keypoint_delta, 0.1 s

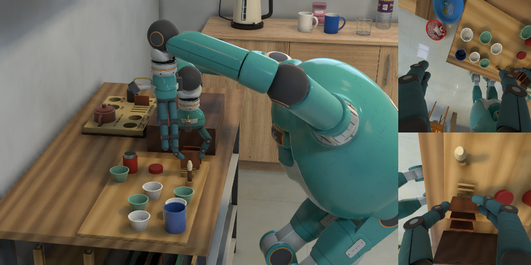R -26 805 1716, 0 100 -1, -100 0 -2, 45, tips 0 -36 145, 12 21 145, -12 32 147. L -79 603 1414, 0 100 0, -21 0 98, 126, tips 0 75 145, 12 -74 147, -12 -74 147. Base. Camera 876, 0 39 92, 100 0 0

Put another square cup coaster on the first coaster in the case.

R499465501485501500516501501t500510498i500498500m500486497 L500500500 B500500500
